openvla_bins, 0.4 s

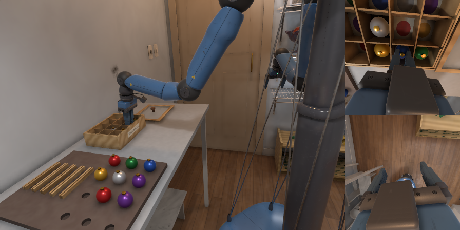R 667 -192 1373, 12 74 66, 99 -5 -12, 94. L -222 35 1069, 0 90 43, 44 -38 81, 18. Base. Camera 477, -9 -92 -37

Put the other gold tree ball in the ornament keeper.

128 128 128 128 128 128 255 123 103 95 125 118 124 71 128 128 128
